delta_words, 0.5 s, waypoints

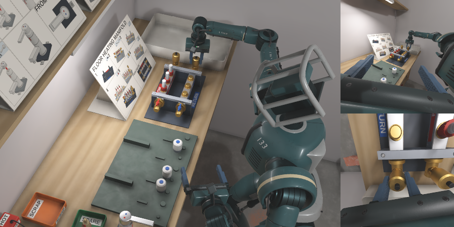R 180 1328 1560, 0 100 0, -100 0 8, 35. L 148 1128 786, -19 7 98, 98 12 18, 110. Base. Camera 2241, 3 74 67, 100 -4 0

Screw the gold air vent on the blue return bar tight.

R right 0 cw 57 close 6 L right 0 B500500500
